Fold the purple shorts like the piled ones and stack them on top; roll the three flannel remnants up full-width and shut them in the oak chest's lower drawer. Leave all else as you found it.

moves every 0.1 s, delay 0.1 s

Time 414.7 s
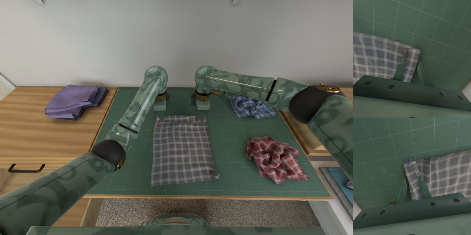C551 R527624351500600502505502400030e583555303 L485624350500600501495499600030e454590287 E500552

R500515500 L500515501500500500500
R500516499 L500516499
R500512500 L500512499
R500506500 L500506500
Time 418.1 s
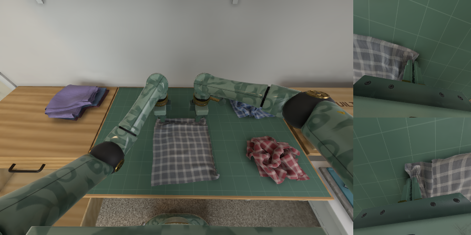C551 R527631348500600500505500400002e581559302 L485630348501600500495500600003e452591286 E500552

R500491502508500500500 L499491502508500501500
R500488502510500501500 L500488502510500501500
R500489501510500501500 L500489501510500500500
R501492499512500500500 L500492498512500500500
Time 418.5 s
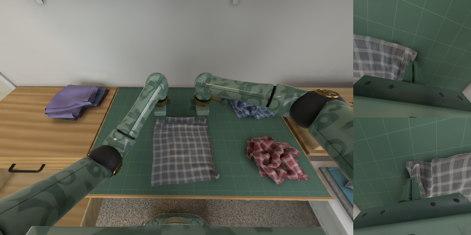C551 R527628349500599511505511401002e585558302 L485627349499599511495489599003e451593284 E500552

R501494495514500500500 L500494495514500501500
R500494493516500501500 L500494492516500501500
R500493492516500501500 L501494492516500501500
R501494492516500500500 L501494492515500501500
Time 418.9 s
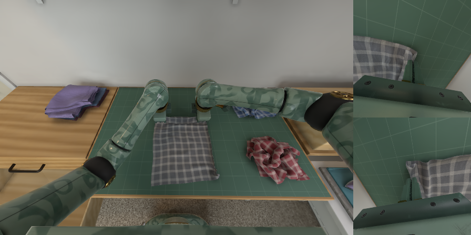C551 R527625348499595531505531405002e591557299 L485624347498595532495468595003e446599278 E500552

R501495492516500500500e512502494 L500495492515500500500
R500497491515500501500 L500497491515500500500
R500500490514500501500 L501500490515500501500
R501502490514500500500 L501501489514500501500
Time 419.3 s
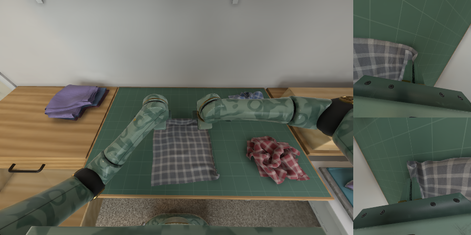C551 R528623344497586551504552414002e597559296 L485623344498586551495448586003e438604272 E500552

R501502490515500500500 L501501489514501501500
R500500489515500501500 L501501489514501500500
R501502488514500501500 L500502488514500500500
R501508484514500500500 L501507483514500500500
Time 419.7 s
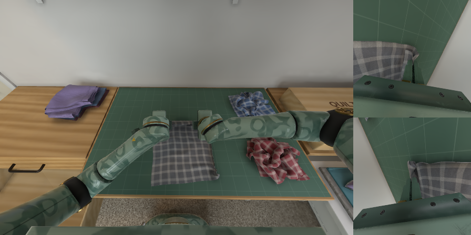C551 R528624339497573568503568427002e599564293 L485623340497573568496432573003e431606266 E500552

R501513481514500500500 L501512480514500501500
R500509485509500500500 L501510485509500500500
hold
hold
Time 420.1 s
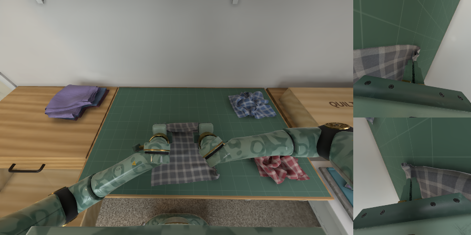C551 R528627334496562579503579438002e600573288 L486626334497561579497421561003e424608259 E500552

R500500500500500500500
hold
hold
R500498500500500500510 L500498500500500501510
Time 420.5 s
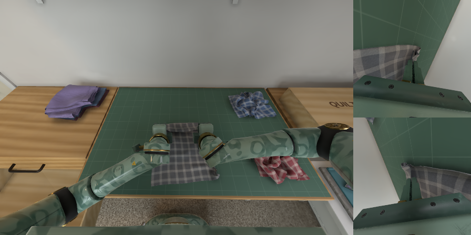C551 R528627333496562579503579438002e600573288 L485627334497562579497421562003e424608259 E500552

R500497500 L500497499e499498503
R501494496499500500500 L500495495499500500500
R501493491498500500500 L500493492498500500500
R500492489498500500500e502497501 L500492490498500500500
